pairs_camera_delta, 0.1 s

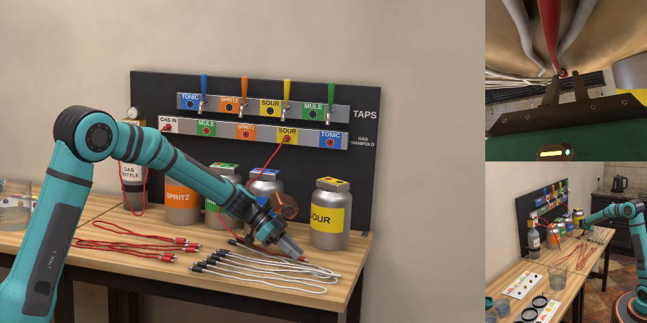R 156 261 1819, 75 64 -16, 38 -21 90, 24. Camera 1493, 3 -97 -24

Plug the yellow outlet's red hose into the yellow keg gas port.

position x=+4 y=-2 z=+8 rotation rx=+0.0 ry=+0.0 rz=+0.0
